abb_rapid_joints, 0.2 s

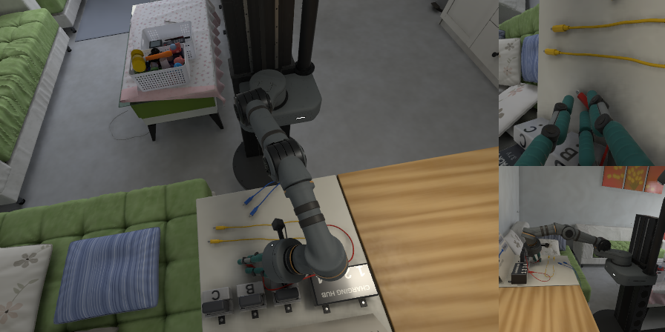R joints 28 -37 65 38 -74 119 -71, 646 -171 783, -19 -60 -78, -70 64 -32, 25. Torso joints 559. Base. Camera 790 -115 1582, -50 0 -86, 15 99 -9
MoveAbsJ [27.9,-36.9,64.6,37.7,-74.5,118.6,-71.4], vmax, fine, tool0;
g_MoveTo 24.8;
Set_torso [559.4];
Set_base [0.0,0.0,0.0];

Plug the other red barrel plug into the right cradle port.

MoveAbsJ [28.5,-37.6,65.2,37.7,-74.0,117.8,-70.6], vmax, fine, tool0;
Set_base [0.1,0.0,0.0];
